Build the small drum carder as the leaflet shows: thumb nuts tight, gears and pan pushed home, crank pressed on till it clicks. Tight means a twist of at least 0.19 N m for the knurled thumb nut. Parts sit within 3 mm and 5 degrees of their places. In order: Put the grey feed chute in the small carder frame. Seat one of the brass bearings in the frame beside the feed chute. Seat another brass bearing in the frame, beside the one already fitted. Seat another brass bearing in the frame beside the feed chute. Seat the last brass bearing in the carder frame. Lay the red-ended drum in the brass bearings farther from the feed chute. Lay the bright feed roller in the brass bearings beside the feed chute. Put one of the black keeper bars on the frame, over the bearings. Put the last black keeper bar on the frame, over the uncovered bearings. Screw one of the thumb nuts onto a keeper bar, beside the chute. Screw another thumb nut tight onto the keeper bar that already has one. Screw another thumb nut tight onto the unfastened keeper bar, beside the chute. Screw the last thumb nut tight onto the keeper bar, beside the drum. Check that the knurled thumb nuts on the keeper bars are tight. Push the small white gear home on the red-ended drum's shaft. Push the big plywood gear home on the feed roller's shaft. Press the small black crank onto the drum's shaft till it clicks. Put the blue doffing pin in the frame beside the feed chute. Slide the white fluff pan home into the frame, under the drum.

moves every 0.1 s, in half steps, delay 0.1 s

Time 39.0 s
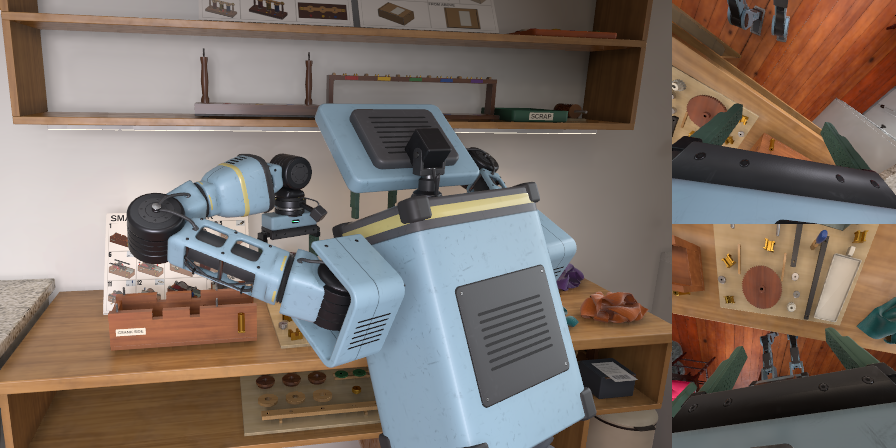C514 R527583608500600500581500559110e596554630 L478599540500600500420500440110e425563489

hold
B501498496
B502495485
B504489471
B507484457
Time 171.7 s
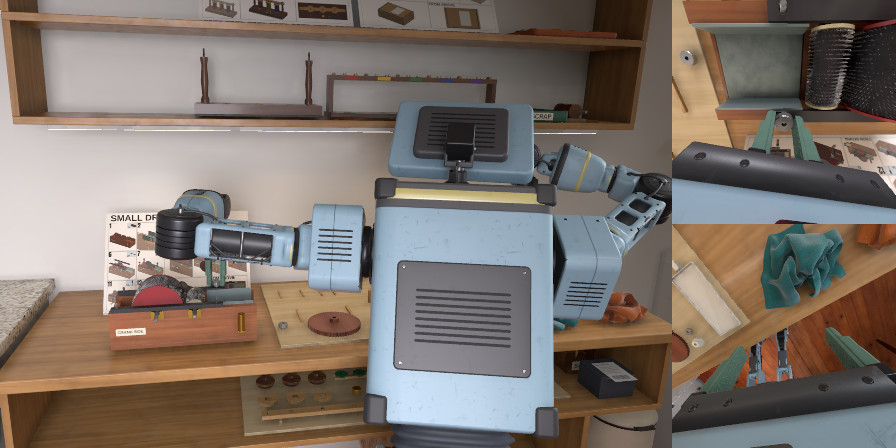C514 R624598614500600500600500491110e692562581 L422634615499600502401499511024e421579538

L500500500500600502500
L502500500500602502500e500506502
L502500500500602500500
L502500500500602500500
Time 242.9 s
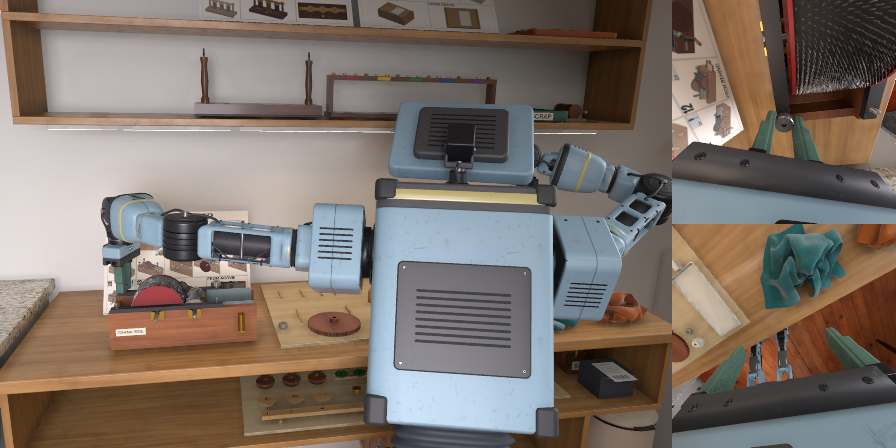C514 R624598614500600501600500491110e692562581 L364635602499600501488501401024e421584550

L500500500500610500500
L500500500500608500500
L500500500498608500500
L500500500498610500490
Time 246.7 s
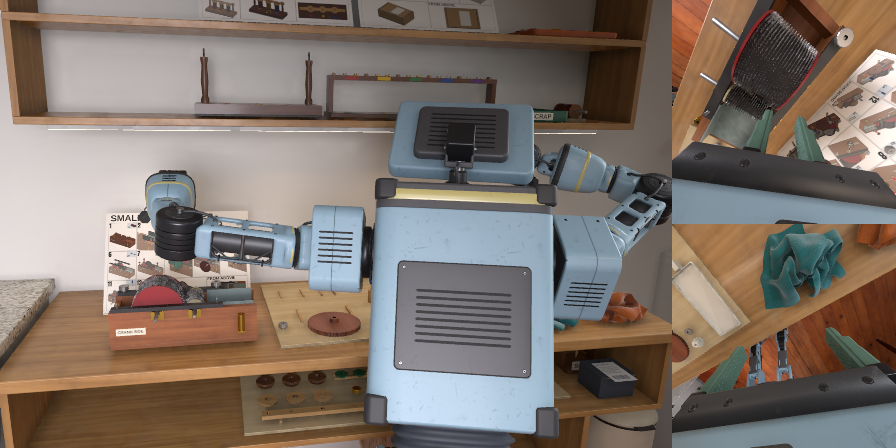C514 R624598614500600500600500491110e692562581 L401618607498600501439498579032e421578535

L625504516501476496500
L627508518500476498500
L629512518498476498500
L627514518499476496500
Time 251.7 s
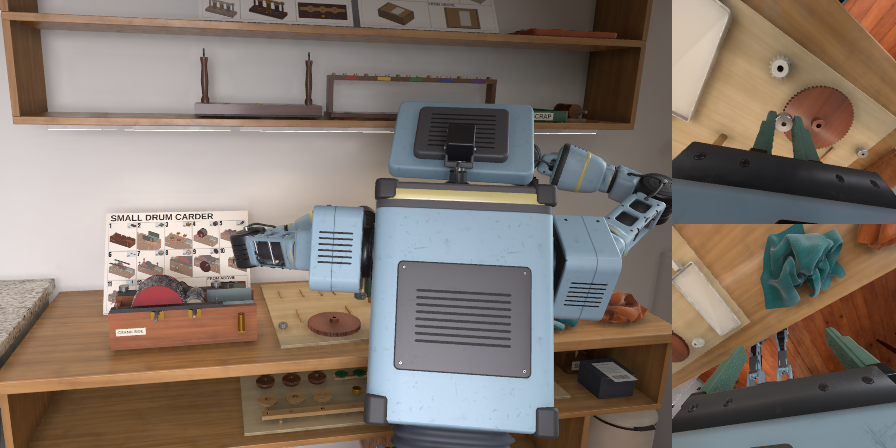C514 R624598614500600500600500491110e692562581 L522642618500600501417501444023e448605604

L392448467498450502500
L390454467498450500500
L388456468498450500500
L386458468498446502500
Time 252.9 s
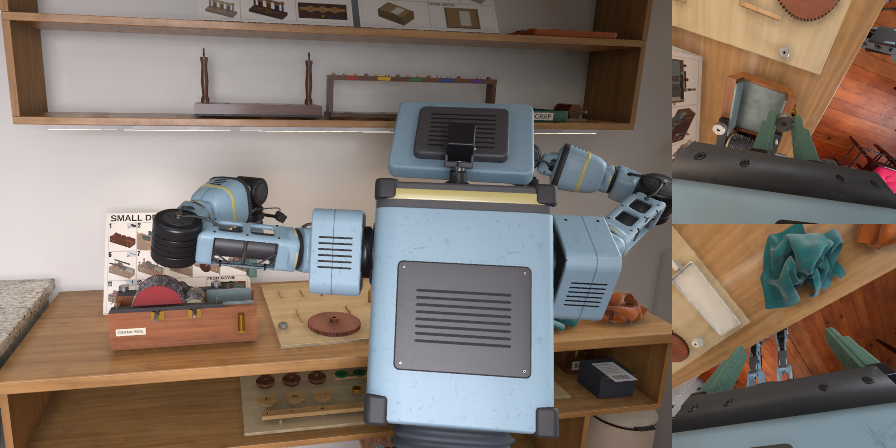C514 R624598614500600500600500491110e692562581 L446620593501600501538501407023e424577523

L411528464500452502500
L441534478500462502500e514498468
L468534488500474500500e507502485
L487524496500488500500e501504494
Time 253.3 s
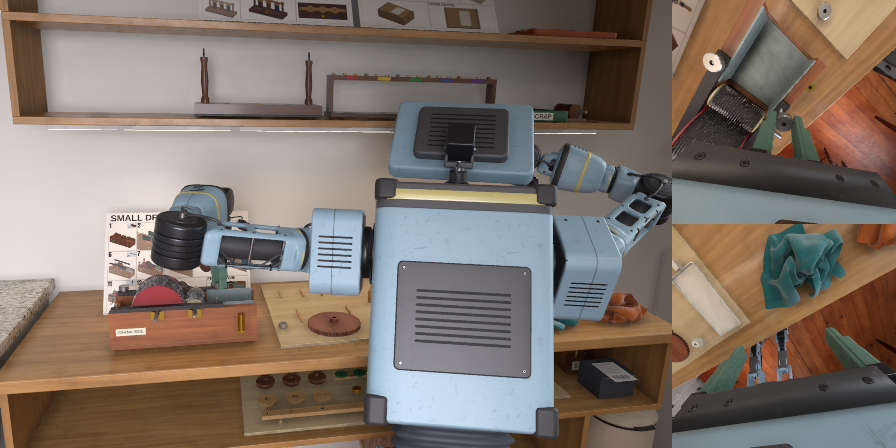C514 R624598614500600500600500491110e692562581 L430626587500600501566500425023e428574510

L498512500
L502506502
L502504500
hold
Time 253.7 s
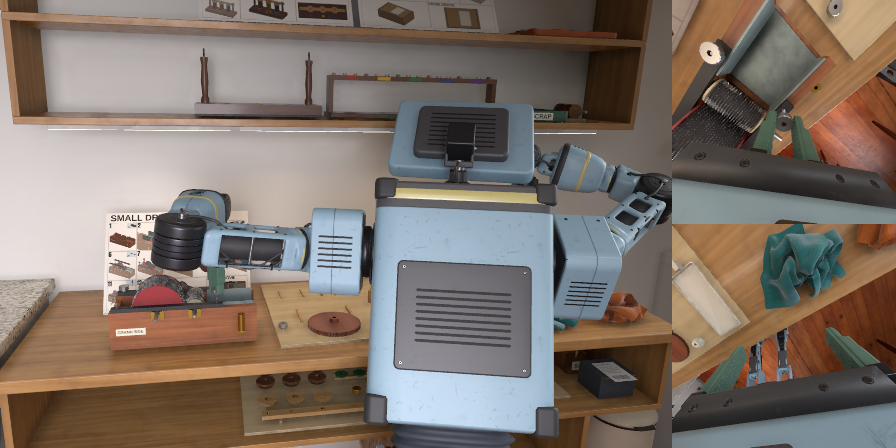C514 R624598614500600500600500491110e692562581 L429629586500600501568500427023e428575509

hold
L500500500
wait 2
L500504500
L500506500
L500508500
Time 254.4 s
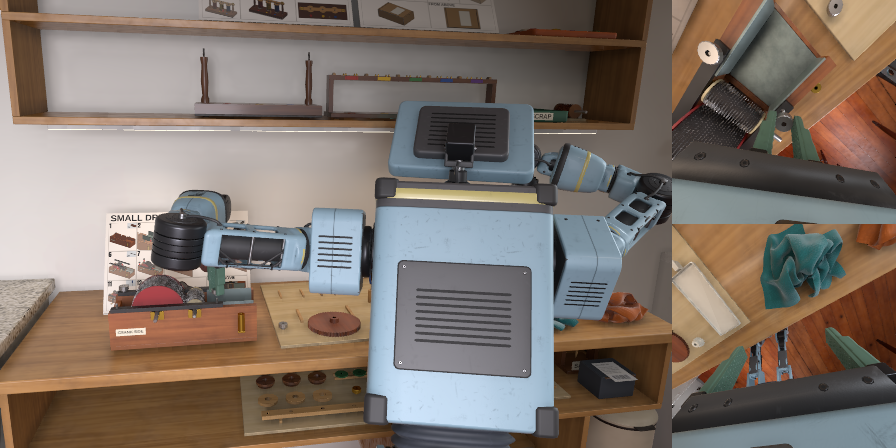C514 R624598614500600500600500491110e692562581 L429630586500600501568500427023e429575509

L500510500
L500510500
L500508500
L500508500
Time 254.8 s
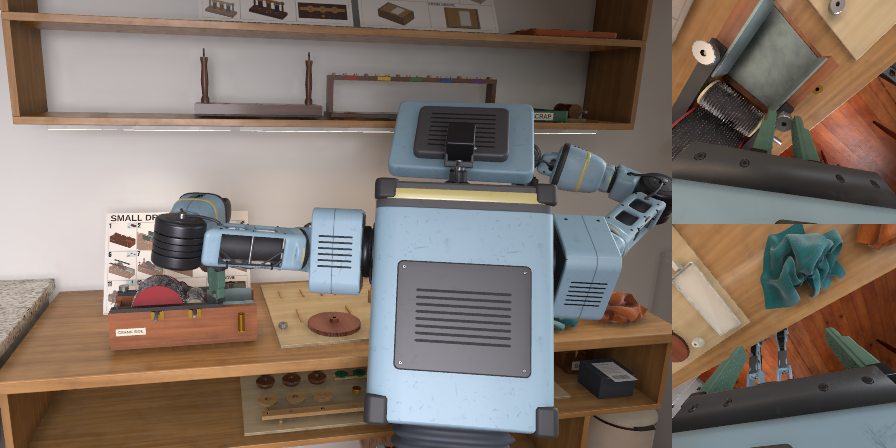C514 R624598614500600500600500491110e692562581 L429632586500600501568500427023e428575509

L500510500
L500510500
L500508500
L500508500
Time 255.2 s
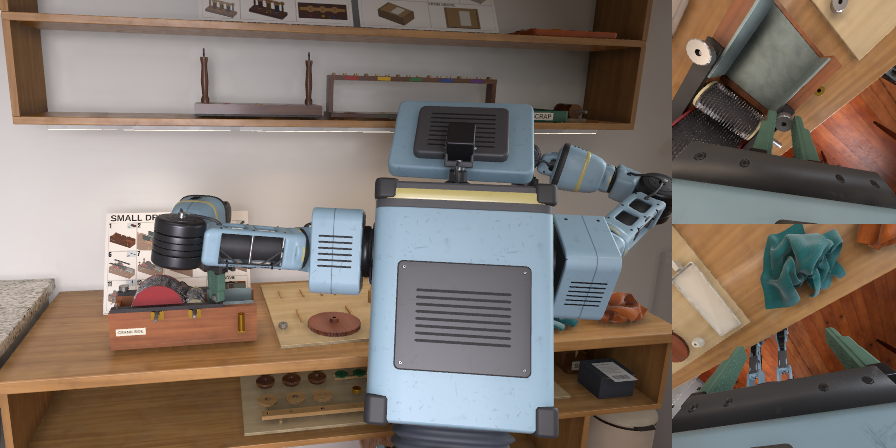C514 R624598614500600500600500491110e692562581 L429634586500600501568500427023e428575510

L500510500
L500500500
hold
hold
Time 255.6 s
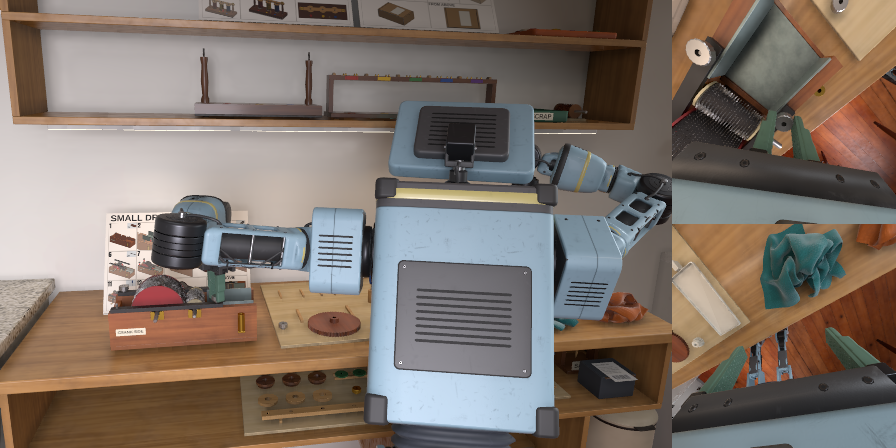C514 R624598614500600500600500491110e692562581 L429634586500600501568500427023e428575510

hold
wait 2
L500500500500546500500
L500500500500592500500e498508500
L500500500500608500500
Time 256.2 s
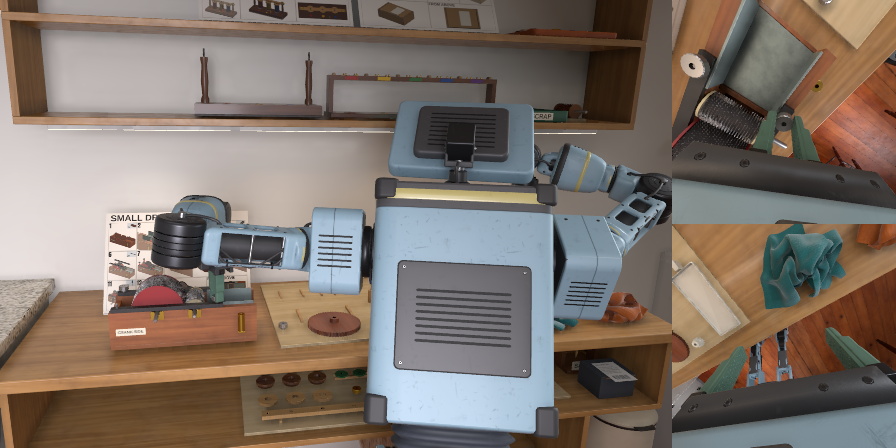C514 R624598614500600500600500491110e692562581 L429634586500600501549501413023e428575510

L500500500500608502500e498512498
L500500500500608502500
L500500500500610500500
L500500500500610500500e500506500
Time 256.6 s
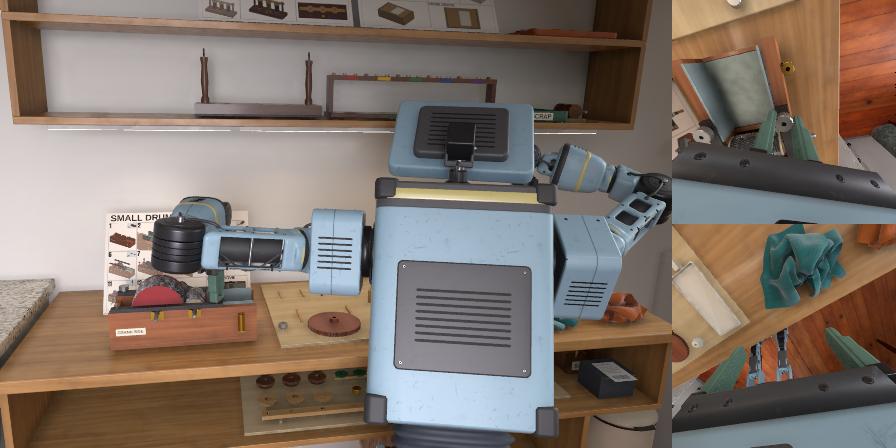C514 R624598614500600500600500491110e692562581 L429634586500600501469501405023e428577509

L500500500502610500500
L500500500502608500500e500512498
L500500500500608500500
L500500500500610500500e498510500
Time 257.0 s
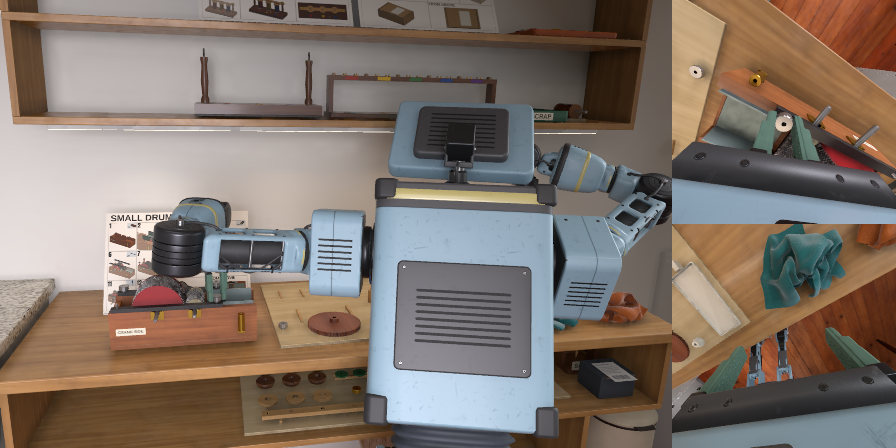C514 R624598614500600501600500491110e692562581 L429634586500600501414501449023e428578509

L500500500502610502500
L500500500502610500500e500508500
L500500500500608500500
L500500500500610502500e499506504
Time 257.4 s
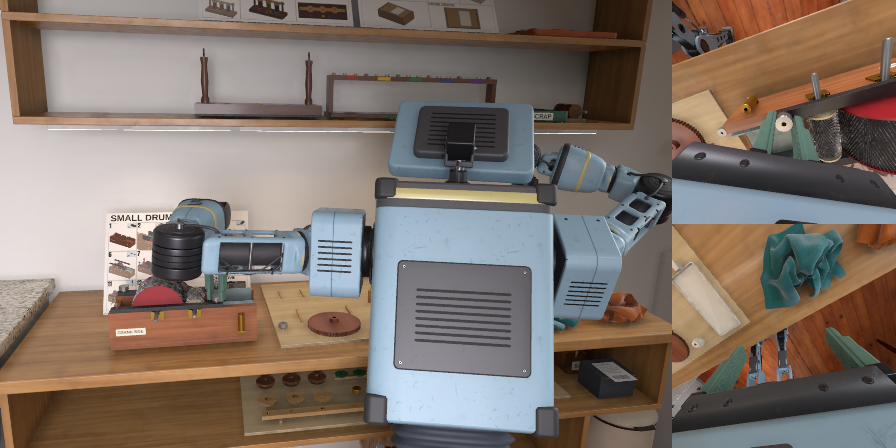C514 R624598614500600500600500491110e692562581 L428634586501600501408500540023e428580509

L500500500500610500500
L500500500500610500500e498510500
L502500500502610502500
L502500500502610500500e500508500
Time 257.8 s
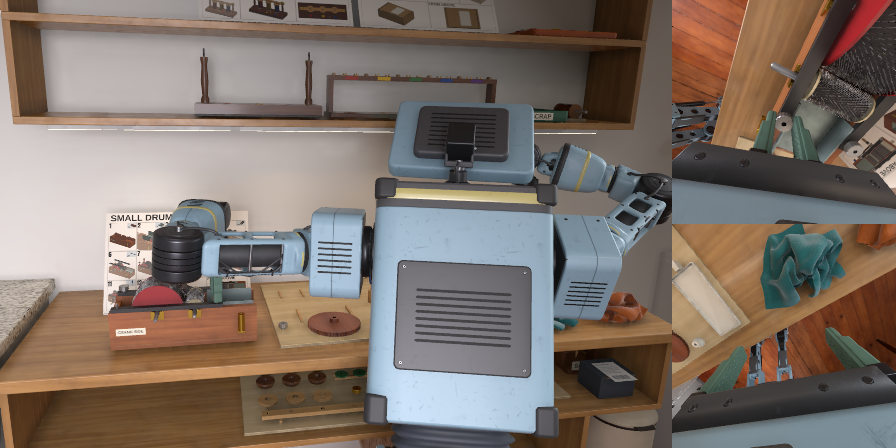C514 R624597614500600501600500491110e692562580 L428634586501600501467500595023e428581509

L502500500500610500500
L502500500500610500500e500506502
L502500500500610500500
L502500500500610500500e498510498
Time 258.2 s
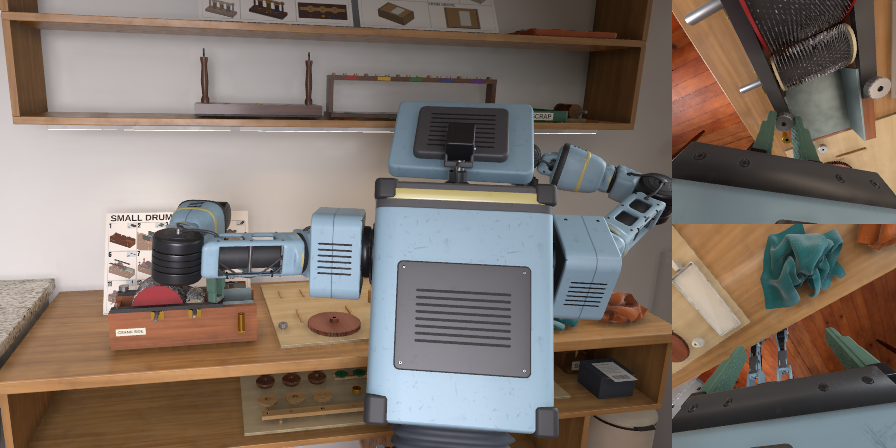C514 R624598614500600500600500491110e692562581 L428634586500600501548499588023e428582510

L502500500500602500500
L502500500500564500500
hold
hold
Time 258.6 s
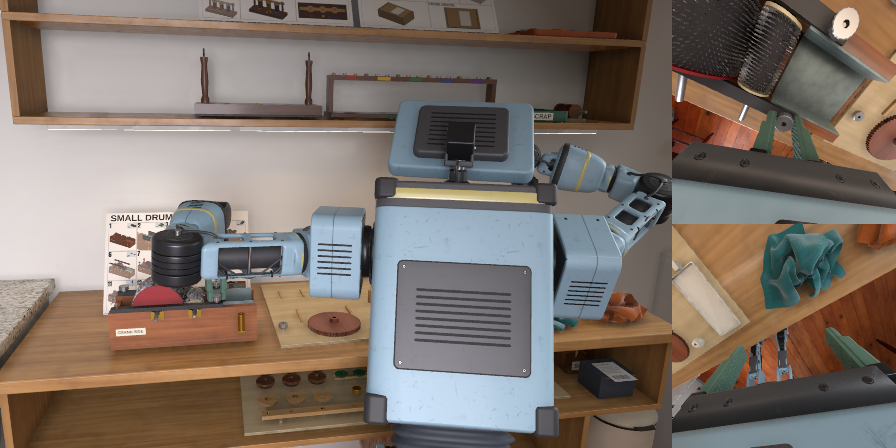C514 R624598614500600500600500491110e692562580 L428634586500600500589499546023e427583510

hold
L500500500502500500514
L500500500500500500508
L500500500500500500500
hold
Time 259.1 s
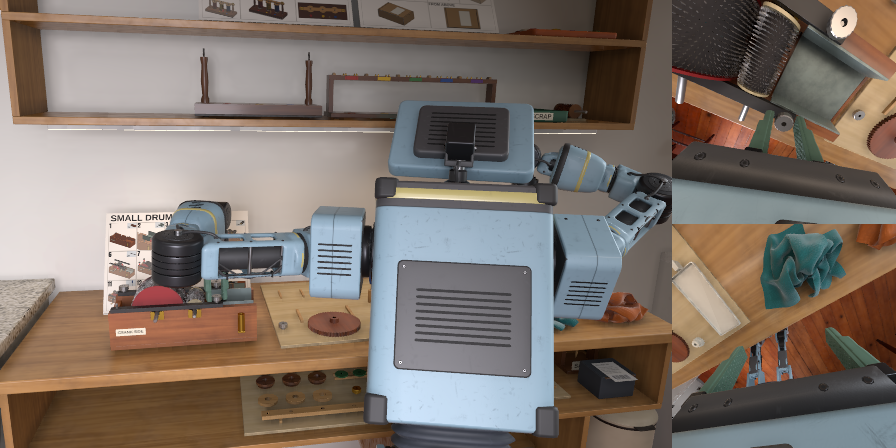C514 R624598614500600500600500491110e692562580 L429634586500600501589499546035e427583510

L500500500500476500500e500504500
L500500500500432500500
L500500500500402500500e500498500
L500498500500394500500
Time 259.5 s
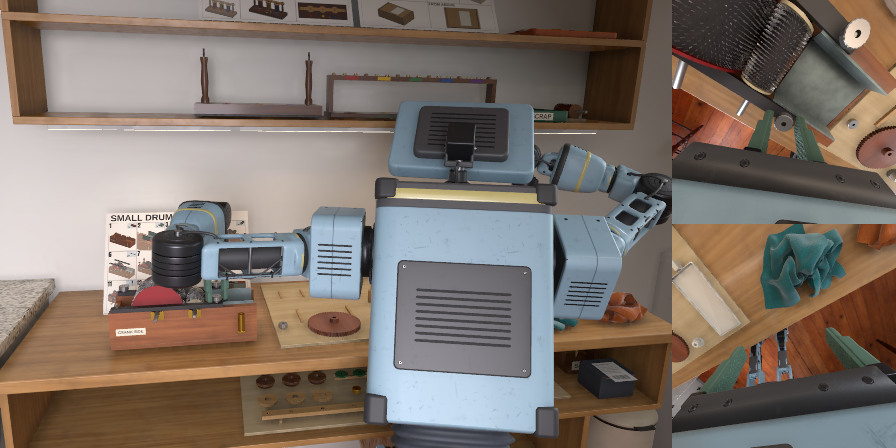C514 R624598614500600500600500491110e692562581 L429634586500600501582499558031e427583510

L500500500500394500500e500498500
L500500500500392500500
L500500500500392500500
L500500500500392500500e500494500
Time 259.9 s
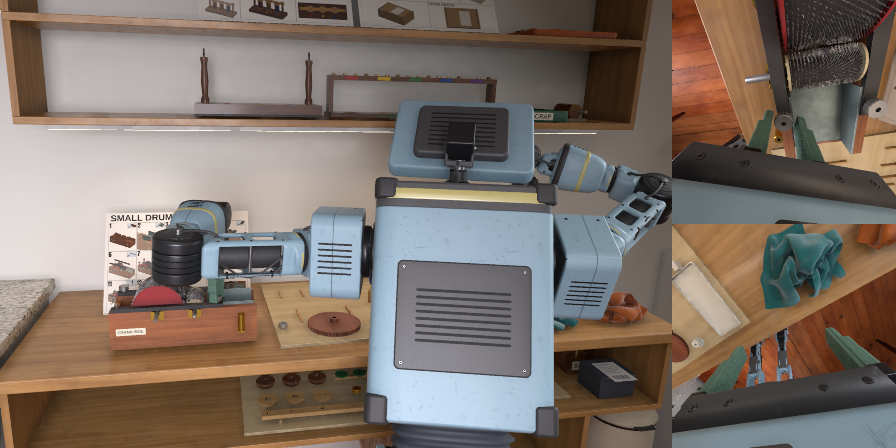C514 R624598614500600500600500491110e692562580 L429634586500600501515499599031e428582509

L500500500500394500500
L500500500498394500500e499496504
L500500498498392500500
L500500500500392500500e500498500
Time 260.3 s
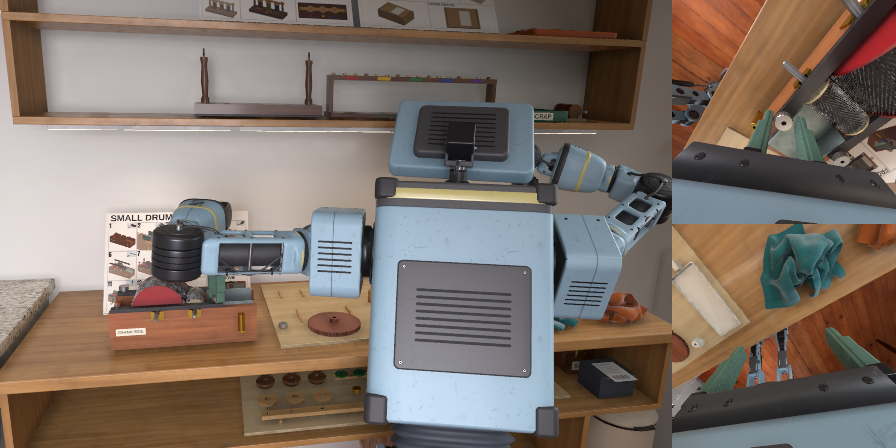C514 R624598614500600500600500491110e692562581 L428634586500600500431500572031e428581510

L500500500500392500500
L500502500500394500500
L500500500500394500500e500496500
L500500500500394500500
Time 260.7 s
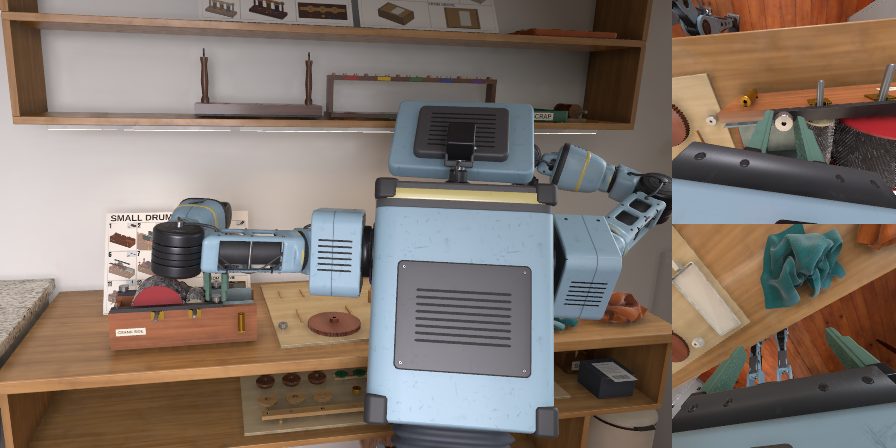C514 R624598614500600501600500491110e692562580 L428634586500600500400500509031e428579510

L500500500500394500500e500498498
L500500500500392500500
L502500500500392500500
L500500500500394500500e502492500
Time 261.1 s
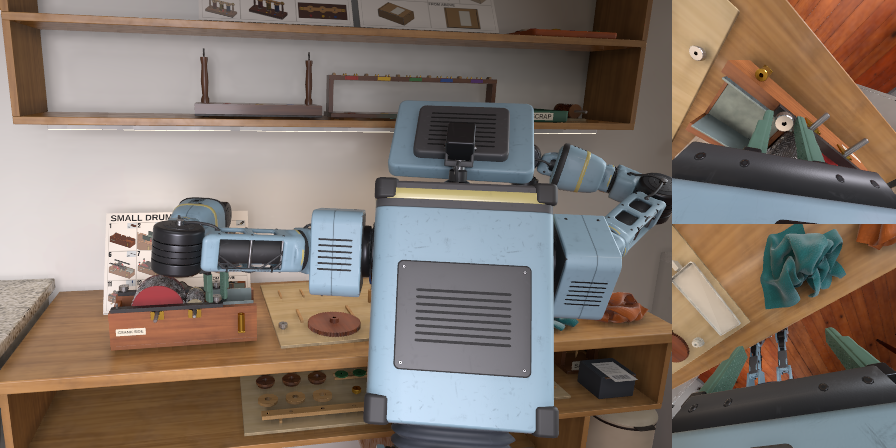C514 R624598614500600500600500491110e692562580 L428634586500600500432500426031e428578510

L500500500500394500500
L500500498500392500500e502494498
L500500498500392500500
L500500500500392500500e500496498
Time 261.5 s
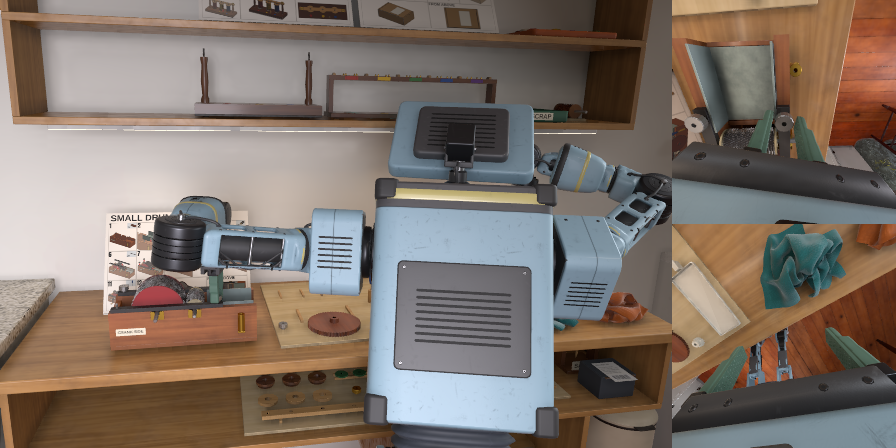C514 R624598614500600501600500491110e692562581 L429634586500600500507500400031e428576510

L500500500500392500500
L500500500500392500500e502492498
L500500500500418500500
L500500502500460500500
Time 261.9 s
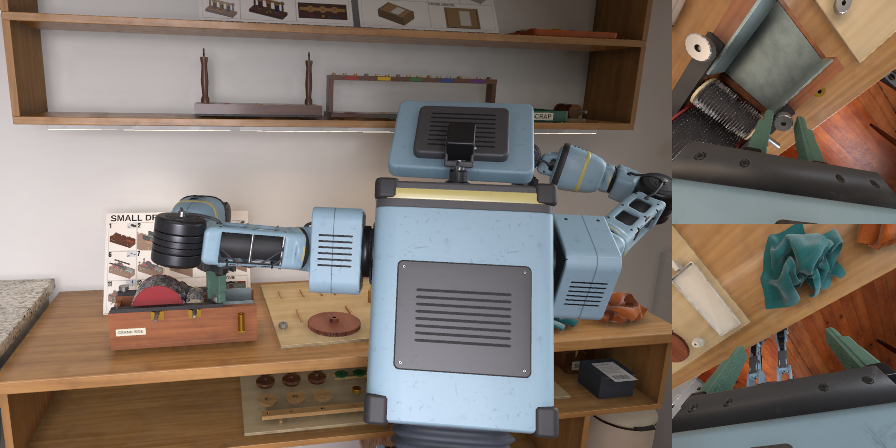C514 R624598614500600500600500491110e692562581 L429634586501600500577500437031e428574510

L500500500
hold
L500500500500502500489
hold
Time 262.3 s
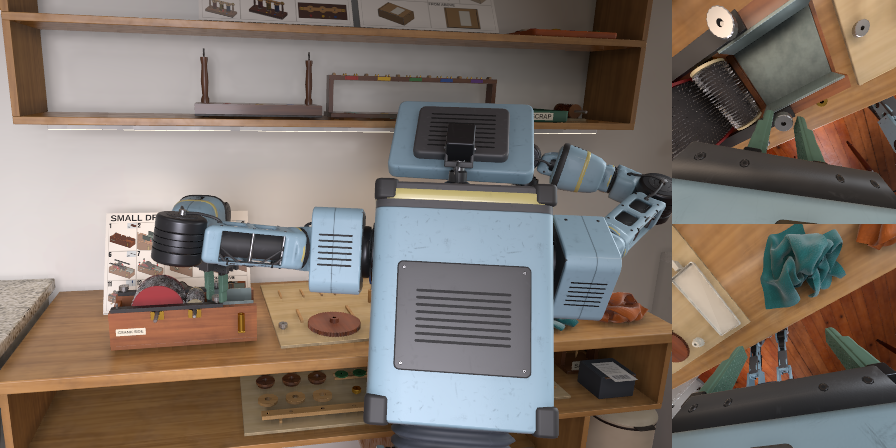C514 R624598614500600500600500491110e692562581 L429634586501600500587499452031e429574510

hold
hold
L502500500500524500500
L502500500502564500495e498510498
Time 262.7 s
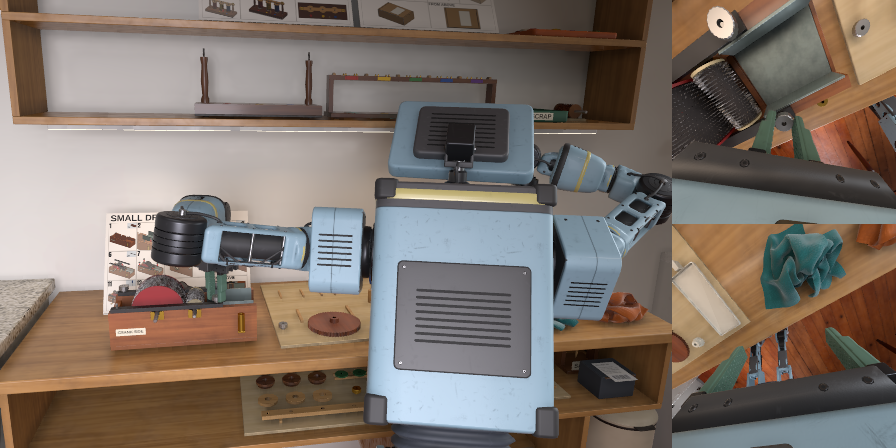C514 R624598614500600500600500491110e692562581 L428634586501600500586500449024e429574510

L502500500502592500500
L502500500500600500500e498510500
L502500500500602500500
L502500500500602500500e498512498
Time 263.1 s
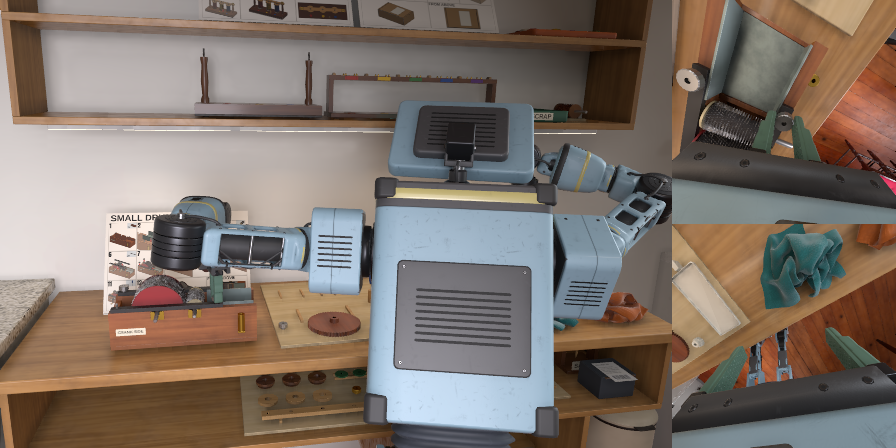C514 R624598614500600500600500491110e692562581 L428634586500600501544500410024e428575510

L502500500500602500500
L502500500500602498500e500506502
L502500500500602500500
L502500500500602500500e498510500
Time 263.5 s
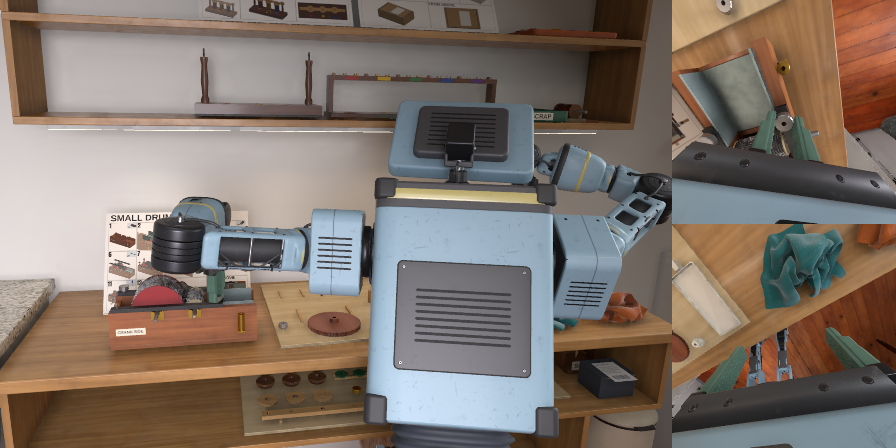C514 R624598614500600500600500491110e692562581 L428634586501600500460501408024e428577510

L500500500500602500500
L500500500500602500500e500508502
L500500500500602500500
L500500500500602500500e498512500
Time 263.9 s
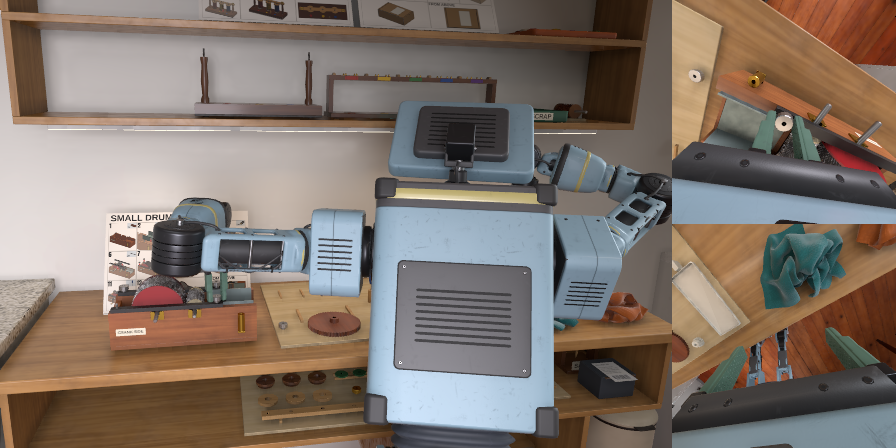C514 R624598614500600500600500491110e692562581 L428634586500600500411500453024e428578510

L500500500500602500500
L500500500500602500500e500506500
L500500500500600500500
L500500500500602500500e500508500
